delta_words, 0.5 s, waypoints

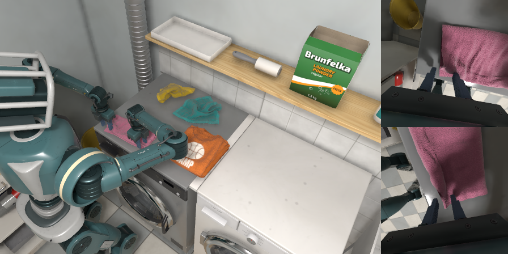R -220 1114 885, 1 100 0, 60 -1 80, 30. L -408 1117 998, 0 100 0, 84 0 -54, 40. Base. Camera 1998, 1 75 66, 100 -1 0

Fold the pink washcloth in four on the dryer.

R right 13 up 60 near 12 tipaway 0 L right 13 up 36 near 1 tipaway 0 open 6 B500500500
